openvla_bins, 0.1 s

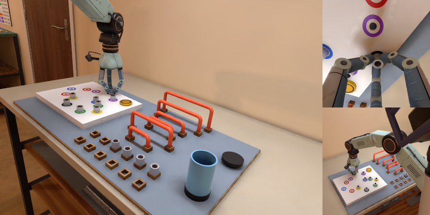R -204 -76 894, -9 91 41, 64 -26 72, 15, tips 0 -13 146, 15 8 146, -14 8 146. Base. Camera 362, 9 -91 -40

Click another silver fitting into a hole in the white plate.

128 130 129 128 128 128 1 128 133 125 121 125 124 135 125 123 128 128 128
